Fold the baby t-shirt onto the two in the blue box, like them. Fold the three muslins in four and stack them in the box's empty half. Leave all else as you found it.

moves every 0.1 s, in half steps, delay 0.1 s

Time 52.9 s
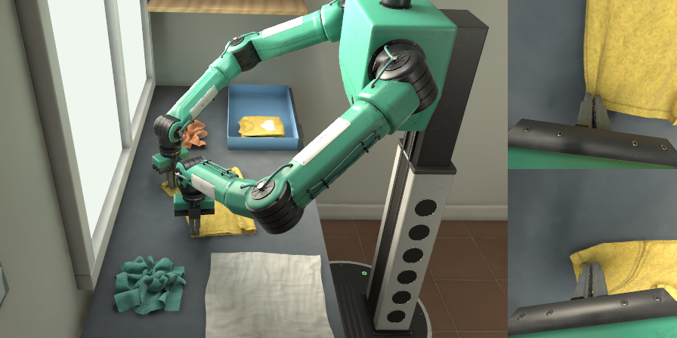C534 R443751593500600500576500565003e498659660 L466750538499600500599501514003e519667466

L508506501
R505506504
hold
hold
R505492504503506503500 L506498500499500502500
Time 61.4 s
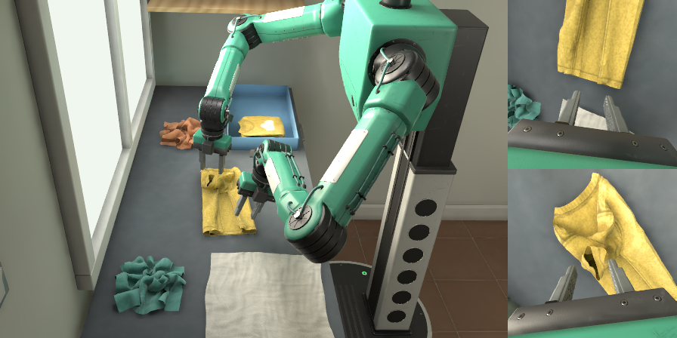C534 R475734593497600502595503469051e499648678 L501732537466594501593534515039e539668447

R496528500499500497500
R497528501499500497500
R500526500
R502522501
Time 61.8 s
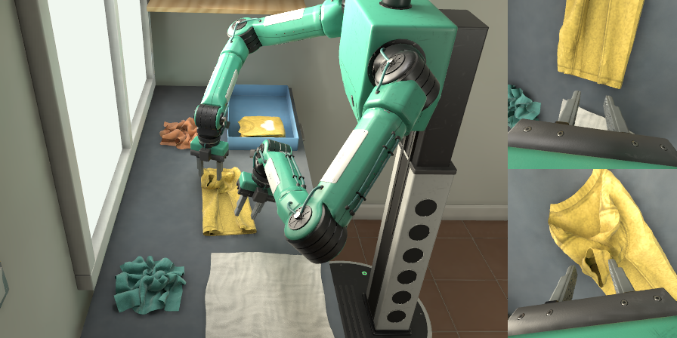C534 R473740593500600501595500469051e499650676 L501732537466594501593534515039e539668447

R502512501
hold
hold
R502498501500500500482
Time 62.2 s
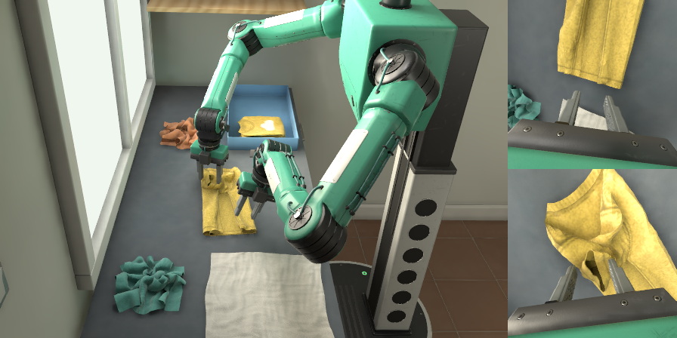C534 R473743593500600501595500469051e500652676 L501732537466594501593534515039e539668447

hold
hold
hold
R502498501500500500490
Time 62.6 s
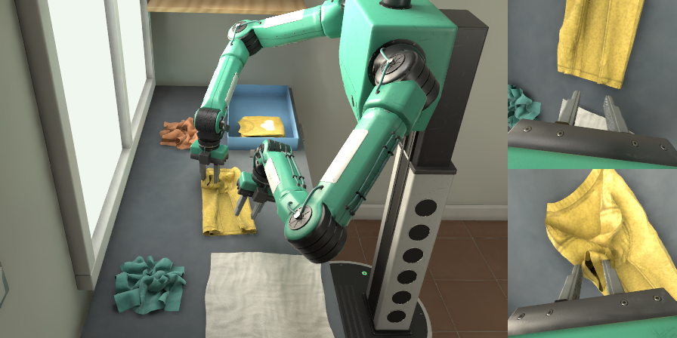C534 R473743593500600501595500469033e500652676 L501732537466594501593534515039e539668447

R502498501500500500490
R502498501500500500491
hold
hold
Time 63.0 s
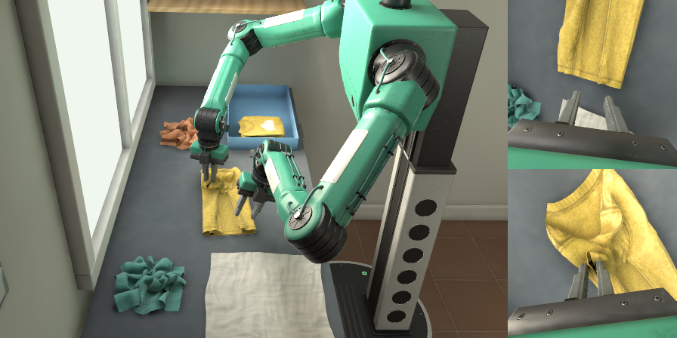C534 R473742593500600501595500469014e500652676 L501732537466594501593534515039e539668447

hold
R502498501500500500493
R502498501500500500493
R502498501499500502495
hold
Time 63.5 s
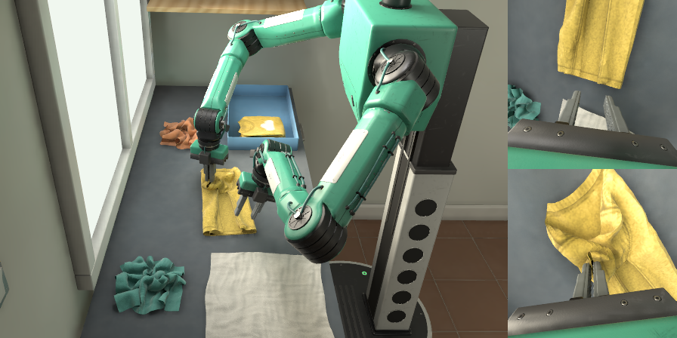C534 R473742593500600501595500469005e500652676 L501732537466594501593534515039e539668447

R502500501500500500500
hold
R502498501
hold
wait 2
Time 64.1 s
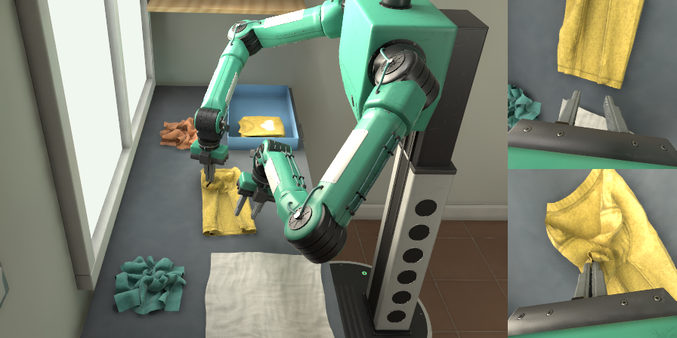C534 R473742593500600501595500469002e500652676 L501732537466594501593534515039e539668447

R504490502500500504500
R504480502503500508500
R506476502504500510500
R507480503504500512500
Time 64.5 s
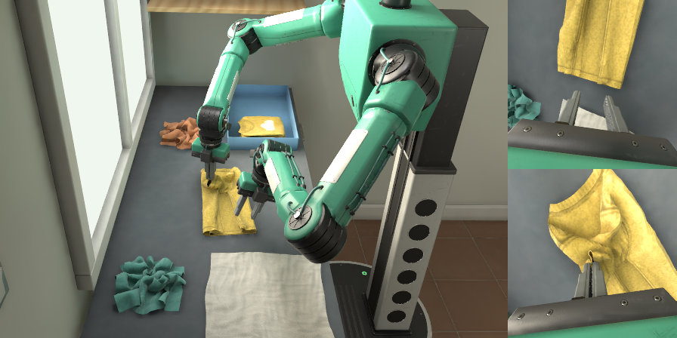C534 R474740593496600502595504469002e499651676 L501732537466594501593534515039e539668447

R509486504505498515500
R511490505506500516500
R514492504508500518500
R518494503509500521500
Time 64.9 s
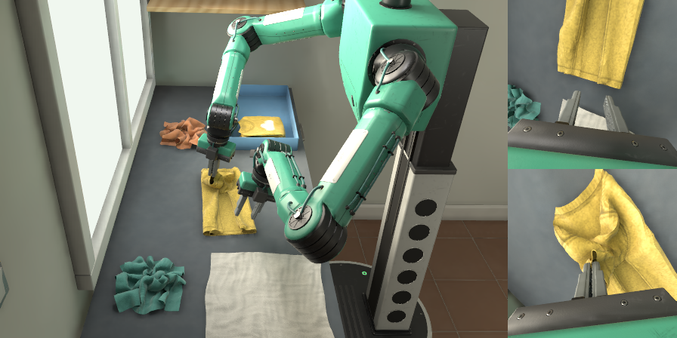C534 R476737594485599506594516470002e499649677 L501732537466594501593534515039e539668447

R523496503510500522500
R524496504510502524500
R526496506510502524500
R526496506510502524500
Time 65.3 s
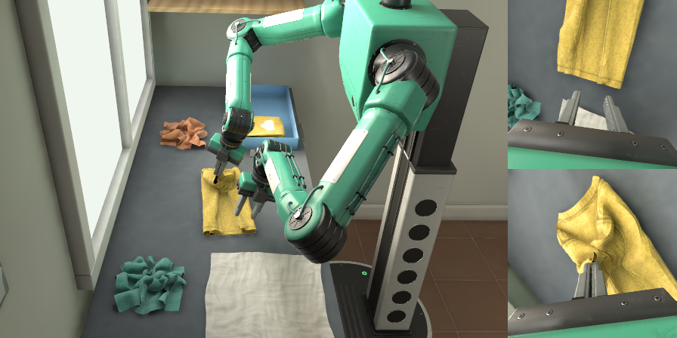C534 R480737595468594512589534471002e499650675 L501732537466594501593534515039e539668447

R526498506510502524500
R522500505509500521500e496510479
R520502504508500518500e495508481
R519504506506502516500
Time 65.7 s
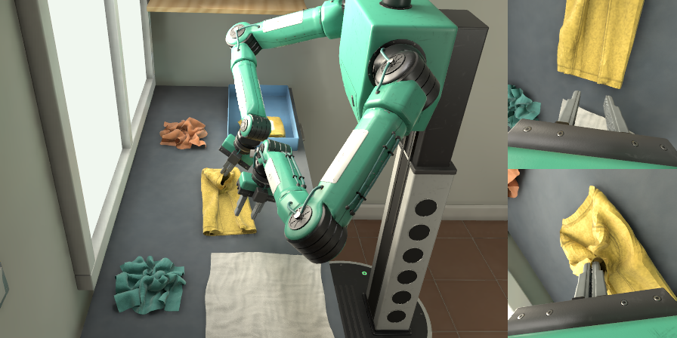C534 R485737596454587518583550473002e498653671 L501732537466594501593534515039e539668447

R519506506506502516500
R520508504505500515500
R518512503505500515500
R517514505505500513500
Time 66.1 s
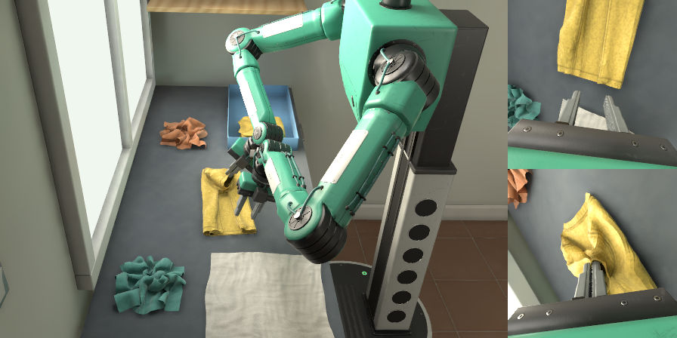C534 R489738597445580522576560474002e498656668 L501732537466594501593534515039e539668447

R517516505504500510500
R516514504502502510500
R509508504501502507500
hold
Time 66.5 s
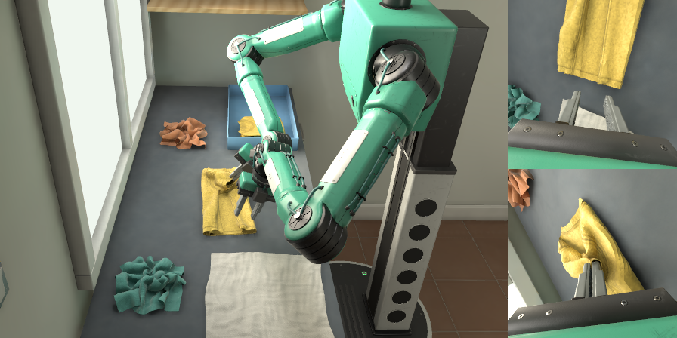C534 R492742597439575525571566475002e499661664 L501732537466594501593534515039e539668447

hold
hold
R502500501 L504498502500500500497
R504500502500500500510 L506500502
R506500502500500500508 L506500502498500499500
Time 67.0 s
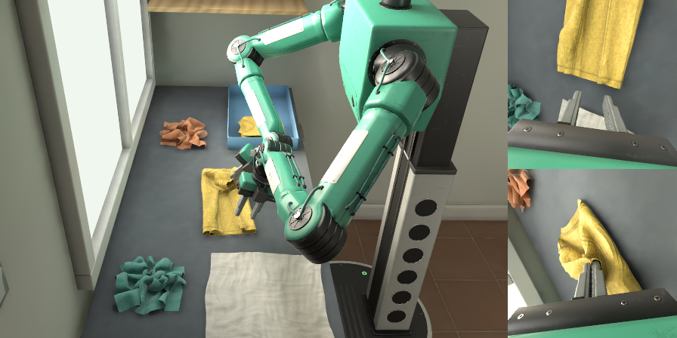C534 R492742597438575525571566475002e500661664 L502732537466594501593534515036e539668447

R508500501502500501514 L507500505
R508500501 L507500505499500497500
R508498501500498500500 L507500503
R511492500497498497500 L507500503
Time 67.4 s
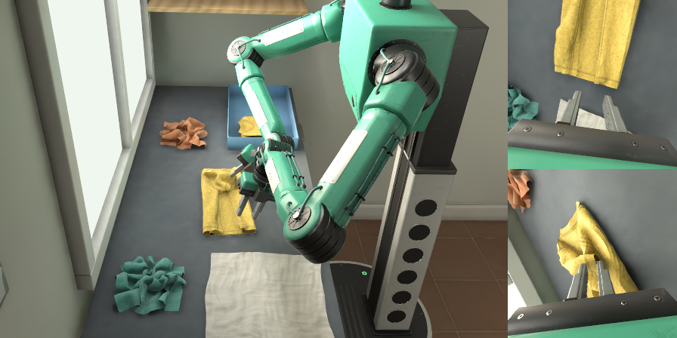C534 R493742598438574525571567476016e500662663 L503732538467594500593533514036e538669448

R513488499498498495500 L508500506498500499500
R516484498498498490500 L508500506
R519482497496498488508 L507502505498500499500
R517482496495498487500 L507502503499500497500
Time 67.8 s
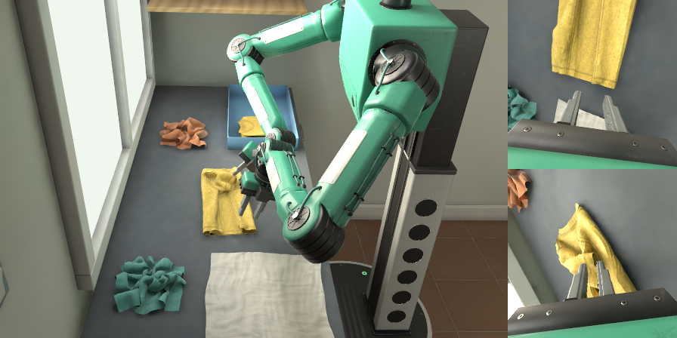C534 R496740597442578523575562476016e500661665 L504733538468595499594532514036e538670449

R514482497495500485507 L507502503499500497500
R509484495497498486500 L508502506498500499500
R504486491497496486506 L508504506498500499500
R497486486495496485500 L507504505
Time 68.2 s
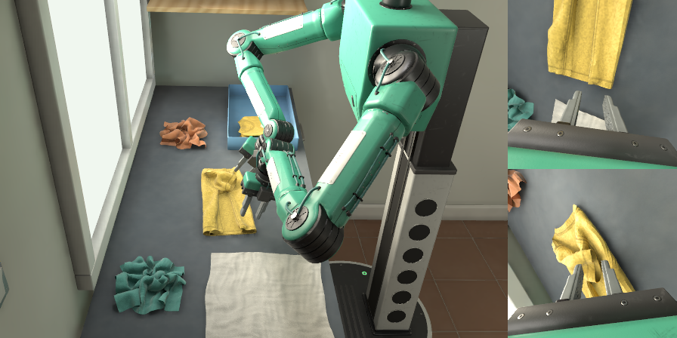C534 R498736596450584520581553476036e499658668 L505734539469595498594531514036e538671450

R493488480496496483500 L507504503498500499500
R487488475496494483500 L507504503
R483486469495492481500 L507504505499500497500
R479486463495490481500 L507504505
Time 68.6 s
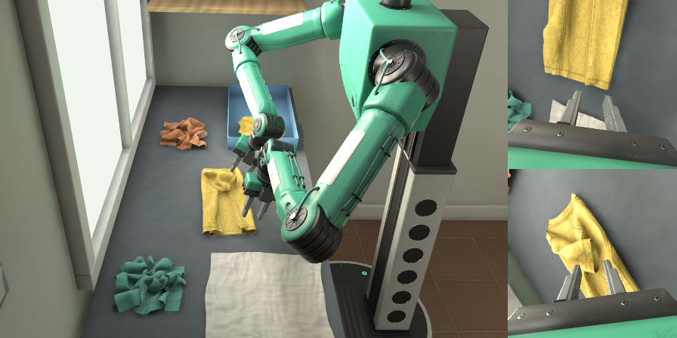C534 R496734591461591516588542478036e498655668 L506735540470595497594530513036e538672451

R476488460495490481500 L507504505498500499500
R475490457495490481500 L505506504
R474490454493488480500 L504506506
R474490452493488480500 L505506504
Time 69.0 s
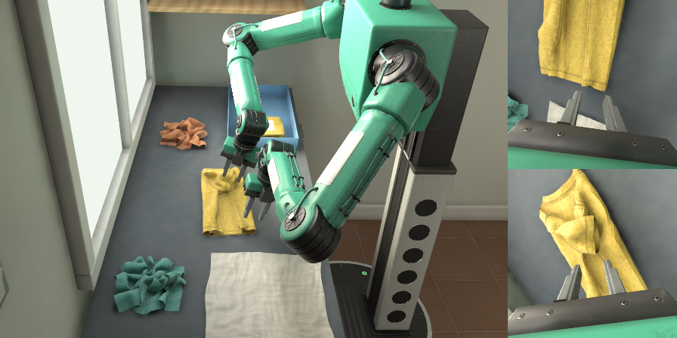C534 R490732582474596510595527484036e496651665 L507736541471596496595530513036e537673452

R474492452495490481500e488488467 L505506504
R476494453497490481500 L503506503
R480494455497488481500 L503506503
R484496456498488480500 L502506505
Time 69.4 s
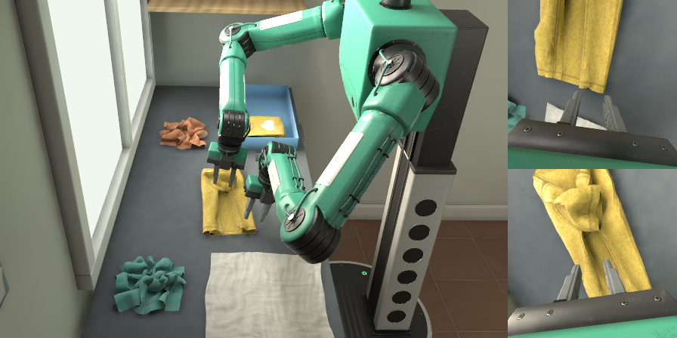C534 R484731571488599506599512491036e493649659 L508738541471596496595530513036e537674453

R484500456500490480500 L502506505
R485504453500490480500 L500506504498500499500
R484506450498488478500 L501508503
R485508448497488477500 L501508503
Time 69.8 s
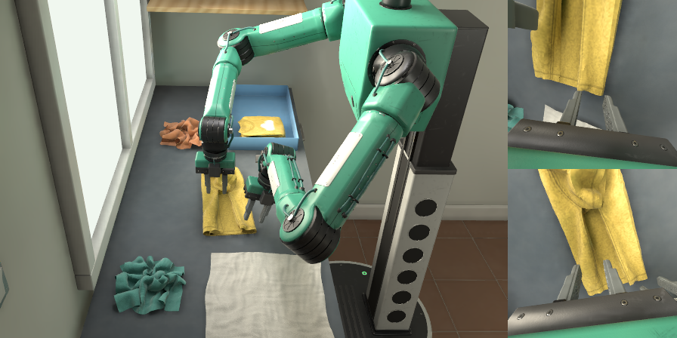C534 R481731561504600505600496500036e492650649 L508740542471596496595529513036e537675454

R486510446496488479500 L502508505
R487514449498488480500 L502506505
R487514453497490481500 L503508503
R491514459498492484500 L501508503
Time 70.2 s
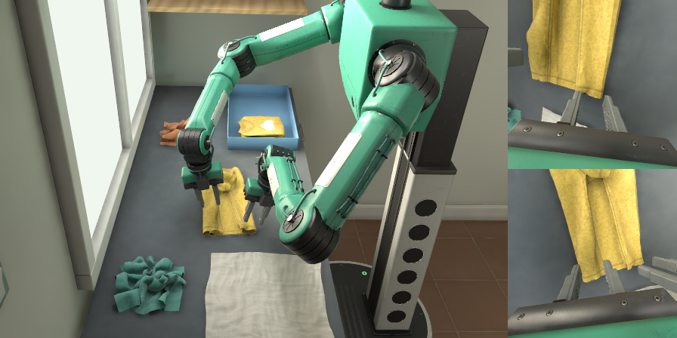C534 R477734549520598504597479509036e494654634 L508742543471596496595529513036e537676455

R495514465498492488500 L501508503
R496514472497494492500 L500508504
R499516482 L502508505
R502518490 L503506503e495496502
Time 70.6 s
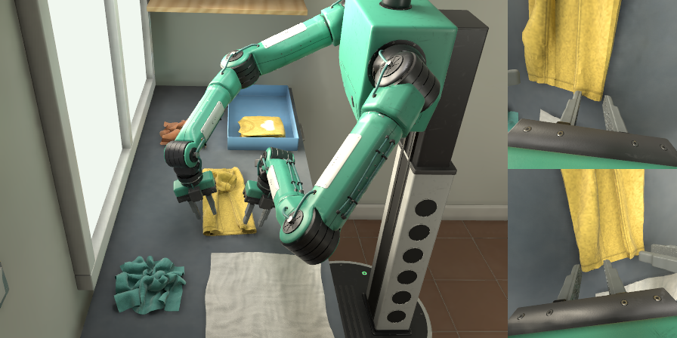C534 R475738542529596504595471514036e497657622 L507744543471596496595529513036e537677455

R503520493500500500500 L501506503
R501520492 L499504502
R502522494 L501506503
R503524497 L501504503
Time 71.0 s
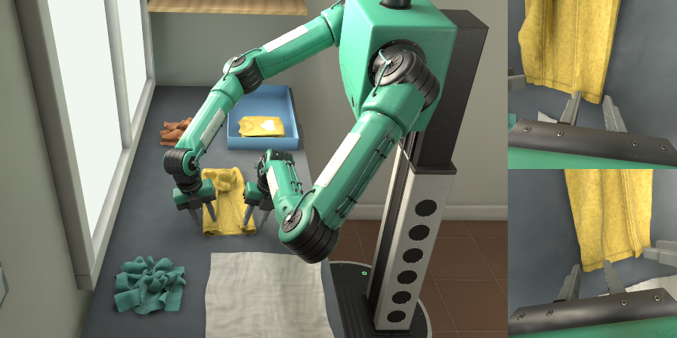C534 R475742539529596504594470514036e499659617 L507746543471596496595529513036e537677456

R504524500 L501504503
R502514501
hold
hold
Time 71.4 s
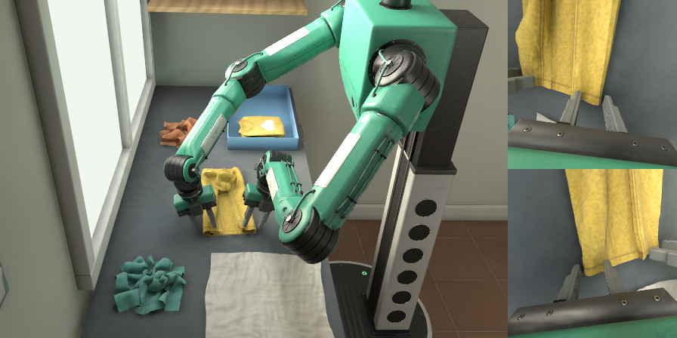C534 R476747539529596504595471514036e501662615 L507747543471596496595529513036e537677456

hold
R503498503
R503500503 L501500503
R504504502500500500495 L499504502500500500496
R506504502 L499504502
R507502503500500500492 L497502501500500500496
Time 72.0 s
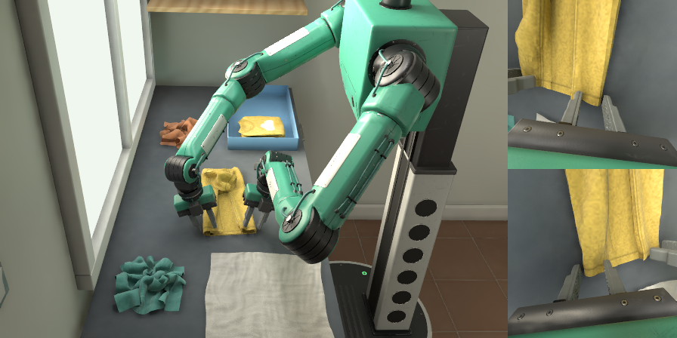C534 R476747539529596504595471514035e501662615 L507747543471596496595529513032e537677456

R507502503 L497502501
R507504503500500500495 L497504501500500500495
R507504503 L497504501
R507504503499500502495 L496504500500500500495
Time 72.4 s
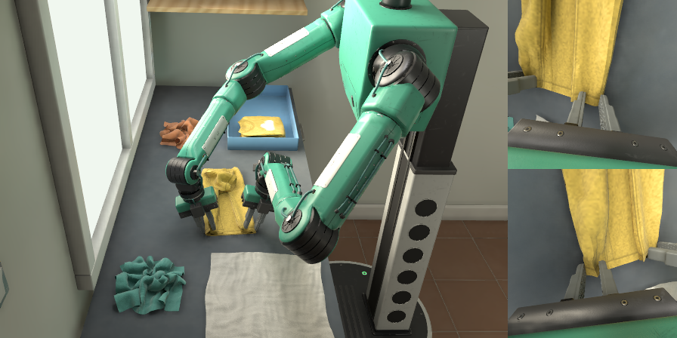C534 R477748539529596504595470514022e501663615 L506748543471596496595529513023e537677456

R507504503 L496504500
R507504503500500500496 L497504501500498500496
R507504503 L497502501
R507504503500500500496 L497502501500500500496
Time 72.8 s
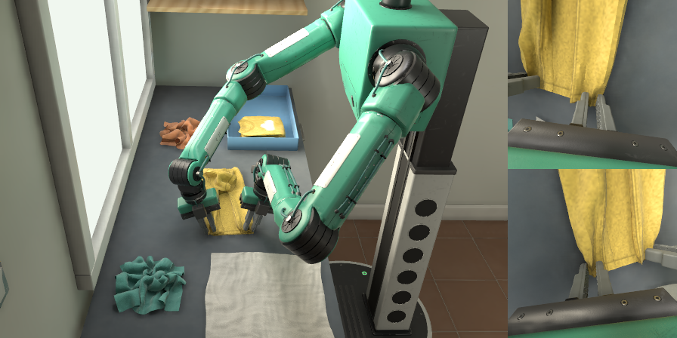C534 R478750539529596504595471514013e501663615 L505749543472596496595529514014e537678456

R507504503 L496504500
R507502503500500500497 L496504500499500502497
L496504500
R506504502 L496504500500500500500
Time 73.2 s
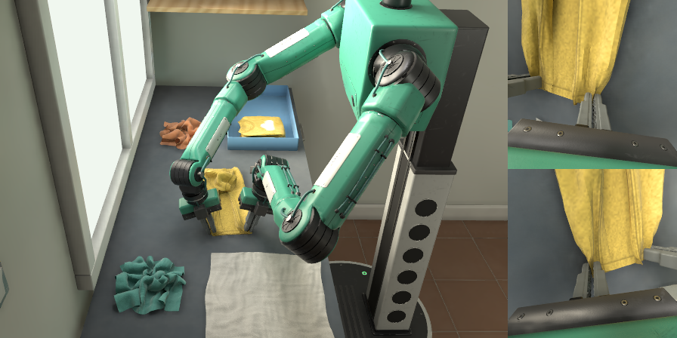C534 R479750539529596504595471514005e501664616 L504750543471596496595529514003e537678457

R506504502 L496502500
hold
R506502502500500500490
hold
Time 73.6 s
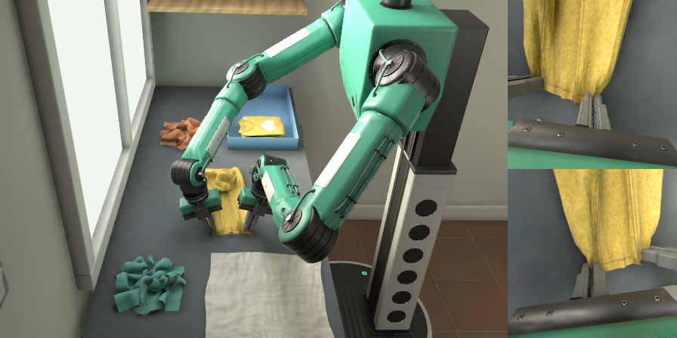C534 R479750539529596504595471514005e501664616 L503750543471596496595529514003e537678457

hold
R503502503 L500500500
hold
L500502500500500500495
hold
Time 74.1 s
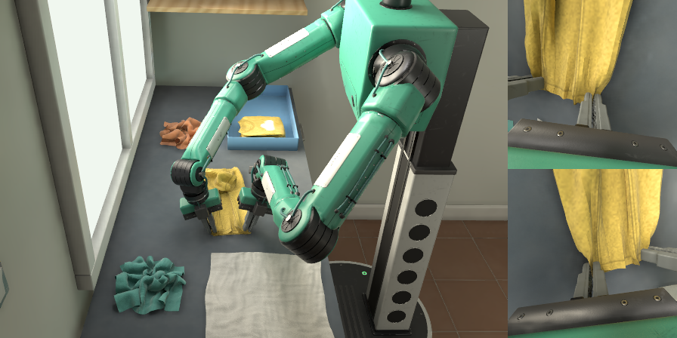C534 R480750539529596504595471514004e501664616 L503750543471596496595529514003e537678457

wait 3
R502496501 L501496498
R501490498 L502490496
R502484494 L504484495497500501500
R500478494498500499500 L507480494
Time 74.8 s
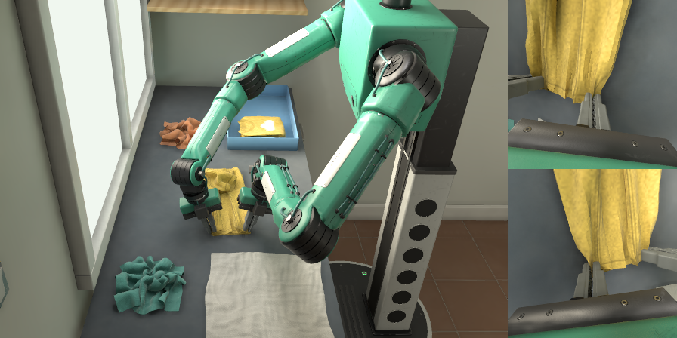C534 R479749539529596504595471514004e501663616 L503749542472596496595529514002e537677456

R500474494 L507476494
R500474496 L507474494498500499500
R499472493498500499500 L507472494496500500500
R499470491496500498500 L507472494
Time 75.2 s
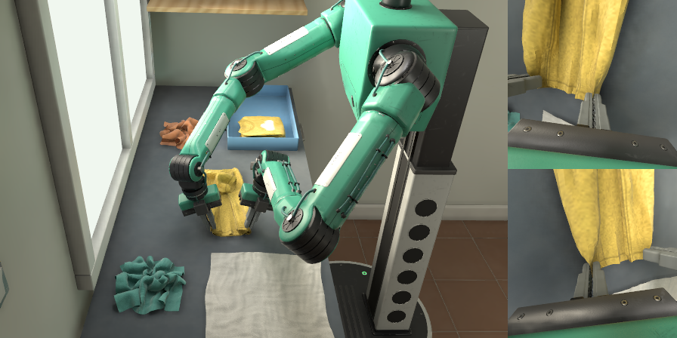C534 R479745538529596504595471514004e500661616 L504744541471596495595529513002e537675454

R499468491 L506470492496500500500
R501466492497502501500 L506466492
R501464492496502500500 L505464493496500498500
R500464494494500500500 L505464493494500500500
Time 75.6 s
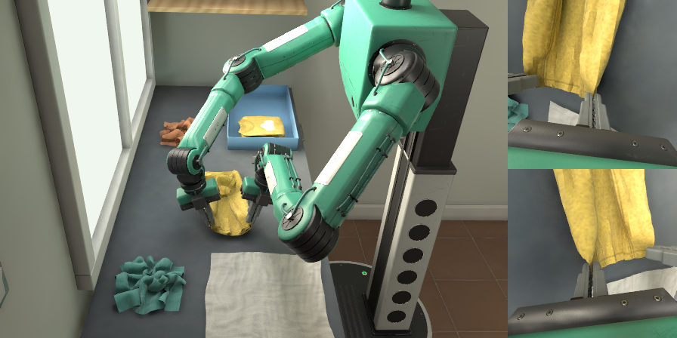C534 R479738535529596502595471514004e498658617 L505738539471595493595530512002e536673453

R500462494494500500500 L505464493494500500500
R501462492494500500500 L505462493494500500500
R501462492494500500500 L505462493493500497500
R503462493493500501500 L505462493493498497500
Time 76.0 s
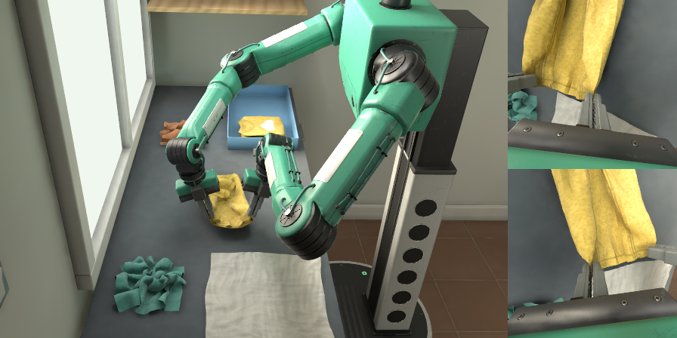C534 R479730533530595497594471515004e496655619 L506730537472595489595529511002e534671452

R502462494491500501500 L503464493493498497500e481482503
R502464494491500501500 L504464495492500499500
R502466494491500501500 L504466495492500499500
R502466494493500501500 L504468495493500497500
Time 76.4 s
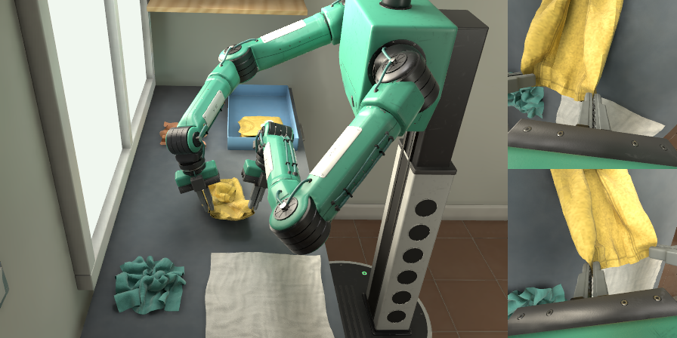C534 R479723531529595492595472517004e495653622 L507722535474595484595528510002e531667453

R502468494494500500500 L502468496493500497500
R502472496494500500500 L502472496493500497500
R503476499493500501500 L501476498493500497500
R501478498493500501500 L503478499494500498500
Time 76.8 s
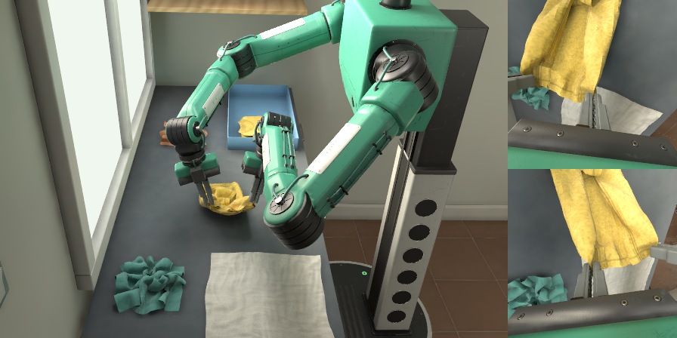C534 R479716530529595487595473518004e493651625 L507716534476595479596526509002e528665454

R502486501
R502494501
L502498501
hold
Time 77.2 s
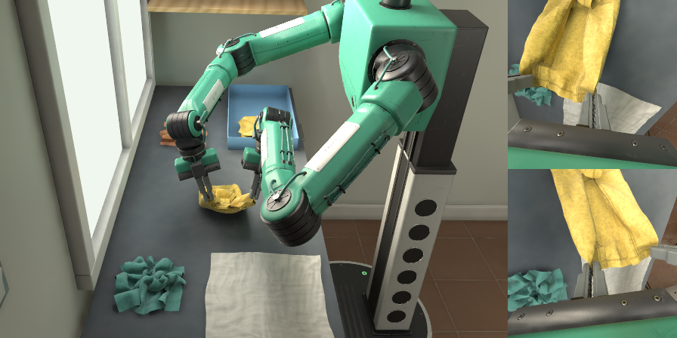C534 R479713530529594484595474519004e493650626 L507713534477594476596526508002e527665455

hold
hold
R501494513497500501500 L499494513496500500500e481494514
R497490523496500500500 L497490523494500500500e467488527
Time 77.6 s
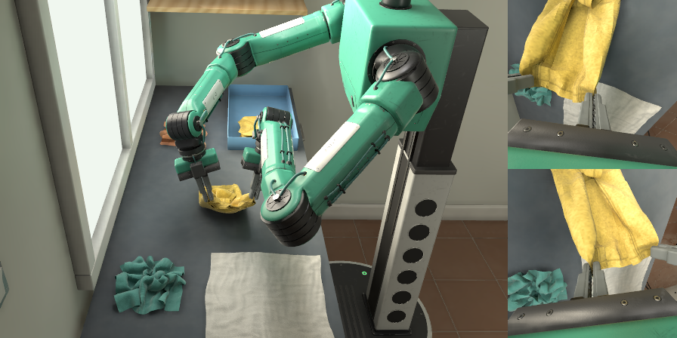C534 R479713530529594484595474519004e493650626 L507713534477594476596526508002e527665455

R494490530492500499500 L496490531494500500500e457482536
R495490533492500499500 L498492532493500497500e453476539
R496490535492500499500 L495490533492500499500e451470545
R494488534492500499500 L494488536492500499500e451468551
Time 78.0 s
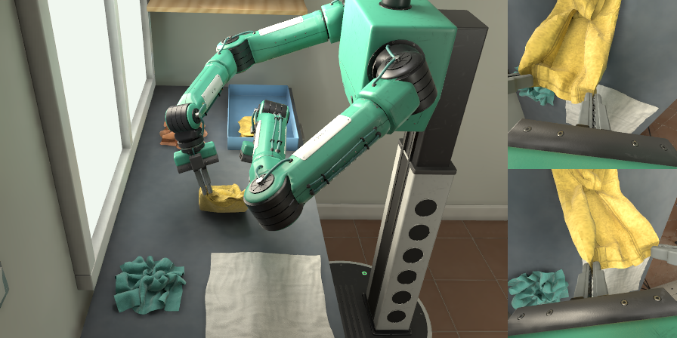C534 R477712536529593479595475520004e492650634 L506712540478593471597525507002e518661462

R495492539490500498500 L495492539492500499500e451468555
R495494543490500498500 L493494543490500498500e450468562
R492496546490500498500 L494494545488500497500e452466569
R492496546487500499500 L493494547487500499500e457468573
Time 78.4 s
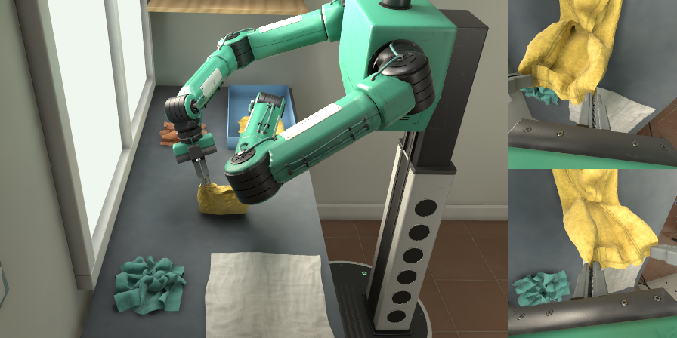C534 R475710544530591472594475522004e493652645 L504710548479591464597524505002e507654475

R493496549487500499500 L493496549487500499500e460466576
R494498552487500499500 L492498551487500499500e462464580
R491502553486500498500 L491502553487500499500e465456585
R490506554486500498500 L490506554488500497500e469450591
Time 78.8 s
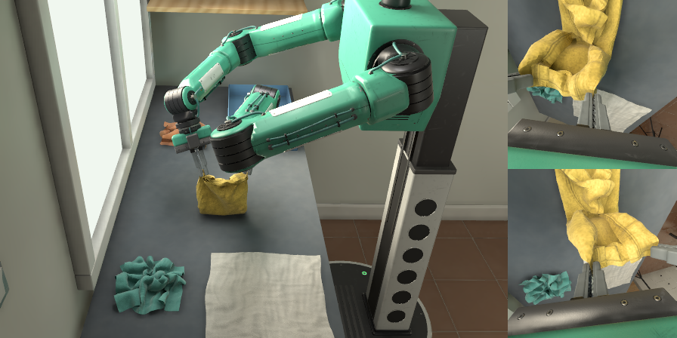C534 R473710555531588464594477524004e495654658 L502710559480587456597524503002e498647492

R491510557486500496500 L490510556486500496500e474450598
R492516555486500496500 L490514556486500498500e484458602
R491518553486500498500 L491518553487500499500e495482591
R494522550485500500500 L494522550487500499500
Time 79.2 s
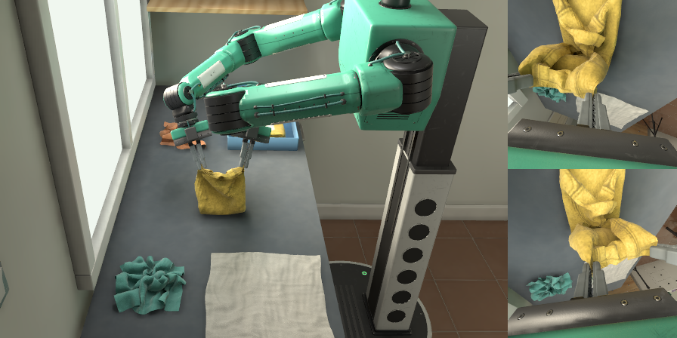C534 R470713567533583454594478527004e500658670 L499713571482582446597522501002e493637513

R497526544486500498500 L495526543486502498500
R495528539486500498500 L496528540486502498500
R496534535486500498500 L497532533487500499500
R498536532487500499500 L498536532487500499500
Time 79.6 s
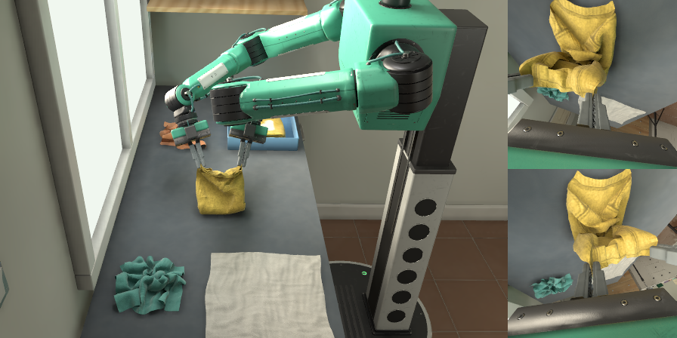C534 R469719577534576445593480529004e506663679 L498719581483576438598521498002e495640529

R499538528487500499500 L498538525487500499500
R500538522487500499500 L500538522488502497500
R499536517489500500500 L499536517490502498500
R499534513490500498500 L499532513491500501500
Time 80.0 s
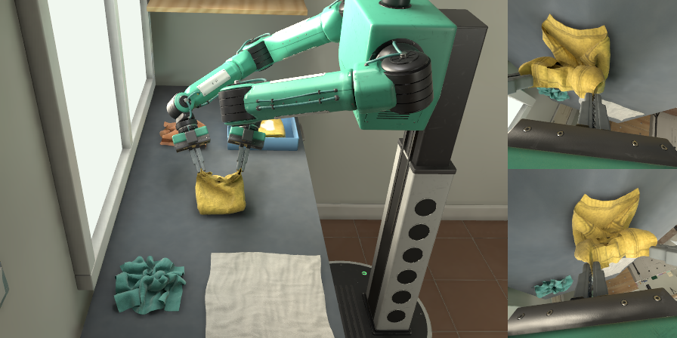C534 R468728583535570438593482531004e512669683 L497728587484570430598518496002e499647541

R502532512490500498500 L500532511491500501500
R501530509492500499500 L501530509492500499500
R501528507493500501500 L501528507492500499500
R502526505494500500500 L500526504494502500500
